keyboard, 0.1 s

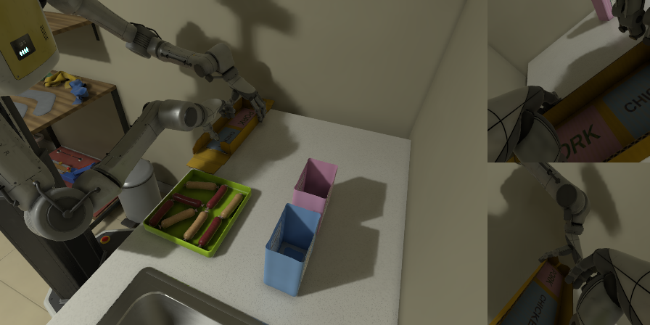R -83 520 810, 30 89 33, 34 -42 84, 72, tips 12 8 134, 25 96 135, 6 96 135, -11 97 132. L -4 584 985, -1 100 1, -90 -1 43, 104, tips 9 13 130, 25 -120 130, 6 -117 132, -11 -119 128. Base. Camera 607, -1 64 77, 100 1 0

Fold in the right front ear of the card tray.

R> a22 w4 z2 thumb 0 -1 0 L> x4
